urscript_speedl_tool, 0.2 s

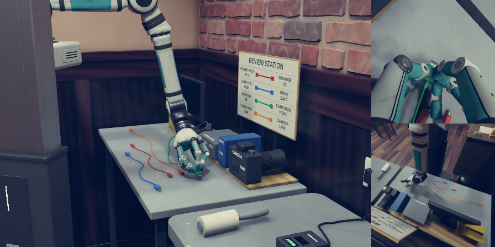R 36 512 1388, 28 75 -60, -96 21 -19, 10, tips 0 -11 140, 8 -3 138, 6 9 140, -4 16 141, -14 -14 142. Base. Camera 550, 0 24 97, 100 1 0

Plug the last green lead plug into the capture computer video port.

speedl(in_tool([0.044, 0.009, -0.063, 0.00, 0.00, 0.00]), a=5)
rq_move(255)
set_thumb([0.000, -0.023, 0.017])
set_index([0.035, -0.011, 0.027])
set_middle([0.018, 0.025, 0.026])
set_ring([-0.017, 0.026, 0.026])
set_little([-0.028, -0.008, 0.025])
set_base([0.000, 0.000, 0.00])
